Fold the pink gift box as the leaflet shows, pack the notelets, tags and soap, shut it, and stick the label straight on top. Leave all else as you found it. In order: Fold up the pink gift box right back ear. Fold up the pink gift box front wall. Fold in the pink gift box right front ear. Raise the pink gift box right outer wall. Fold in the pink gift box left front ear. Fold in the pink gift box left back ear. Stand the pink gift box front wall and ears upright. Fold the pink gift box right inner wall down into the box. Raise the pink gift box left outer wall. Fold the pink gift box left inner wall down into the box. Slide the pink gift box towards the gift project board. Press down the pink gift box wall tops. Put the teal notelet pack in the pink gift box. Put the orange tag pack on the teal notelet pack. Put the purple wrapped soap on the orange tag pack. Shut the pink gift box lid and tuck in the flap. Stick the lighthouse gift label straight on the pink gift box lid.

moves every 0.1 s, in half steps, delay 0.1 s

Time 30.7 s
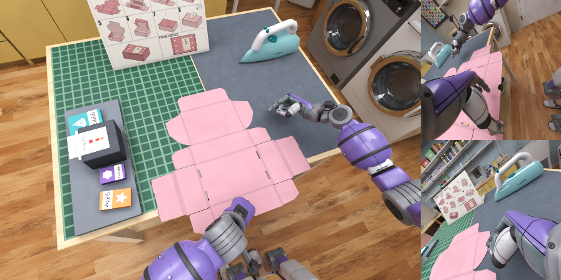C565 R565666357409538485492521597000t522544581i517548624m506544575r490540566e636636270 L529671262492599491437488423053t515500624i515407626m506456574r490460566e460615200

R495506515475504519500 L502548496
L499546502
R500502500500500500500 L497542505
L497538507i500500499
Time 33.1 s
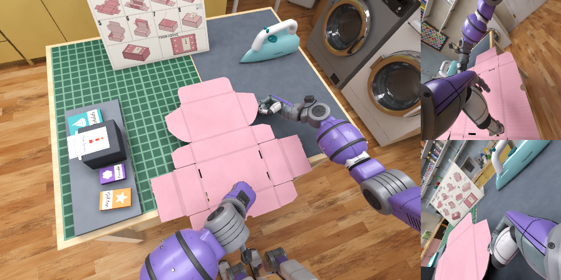C565 R550669360405525482491534594000t522544581i517547624m506544575r490540566e622635276 L525665281477594524423497437054t515500624i515406626m506456574r490460566e461615206

L488506576541530522500
L487510574541528522500
L492530545533518518500
L498552514523508513500
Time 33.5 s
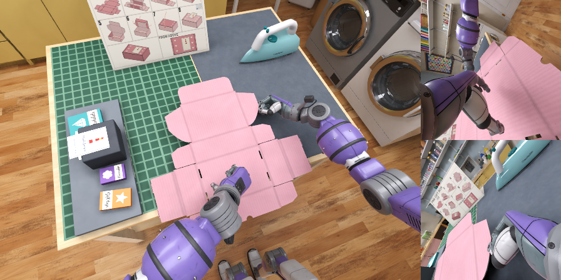C565 R550669360405525482491534594000t521544581i518546624m506544575r490540566e622635276 L522667296471580552413500451054t515500624i515406626m506456574r490460566e463618208

Ri499503501 L501556498513502506500
L500546496
Ri499503501 L501532498
R501494498501498498500 L499526497
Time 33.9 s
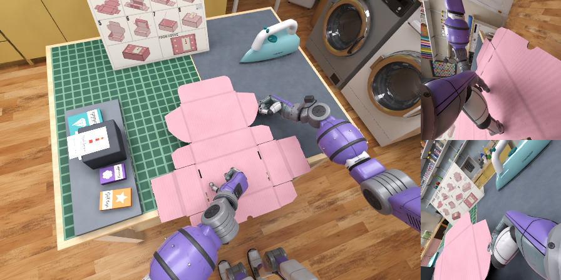C565 R550669360405525482491534594000t522544581i517548625m506544575r490540566e622635276 L522675296469576557412500452054t515500624i513406626m506456574r490460566e466622205

R504460487505490489500 L499520497
R509428473512482479500 Li503500500
R513420460517478475500 Lt504499501i505500500
R515432451517478475500i500498499 Lt505498501
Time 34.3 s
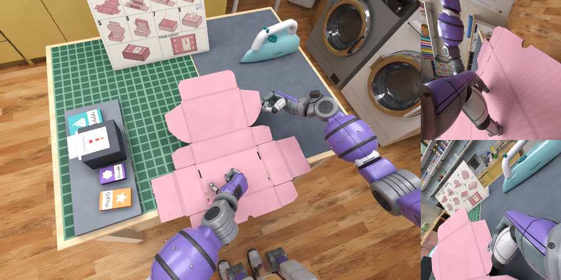C565 R552658354411538475485528595000t522544581i517551626m506544575r490540566e631634275 L523677296469576558412501452054t512501624i512407625m506456574r490460566e467623204

R516444448515478478500i501496499 Li506500500
R517452442514476480500 Lt506497501i507500500
R518462435513478482500
R520468432511480487500i500497499 Lt507497501i507500501
